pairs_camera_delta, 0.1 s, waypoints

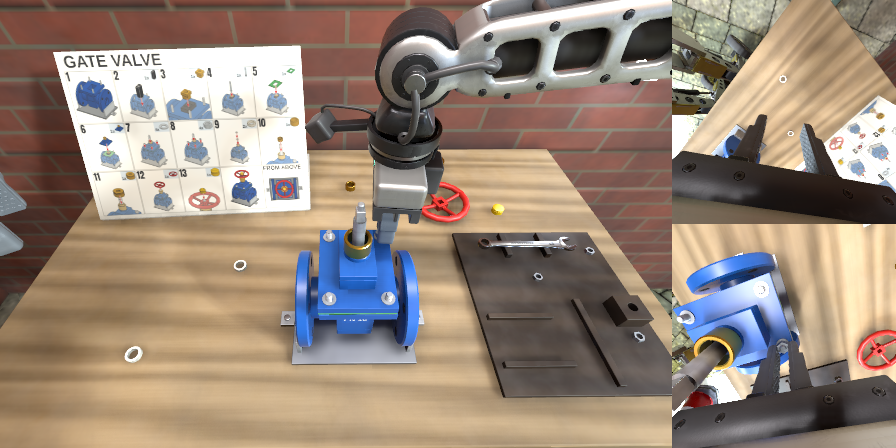R 64 6 416, 0 66 75, 9 -75 66, 12. L -284 -4 273, 0 66 75, -50 -65 57, 43. Base. Head 0 49. Camera 476, 0 -66 -75

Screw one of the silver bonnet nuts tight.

R: position x=+0 y=-2 z=+2 rotation rx=+0.0 ry=-14.4 rz=-17.1 grip=+8 | L: position x=+0 y=+0 z=+0 | base forward=+0 left=+0 turn_left=+0.0 | head pan=-0.4 tilt=-0.1
